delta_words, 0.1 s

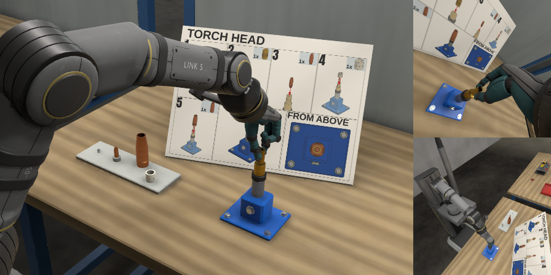R 107 505 807, 1 100 0, 76 -1 65, 2, tips 8 29 105, 15 49 106, 6 37 61. Base. Camera 660, 1 51 86, 100 -2 0

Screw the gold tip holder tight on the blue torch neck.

R right 0 close 2t507508498i498492498m500500500 B500500500
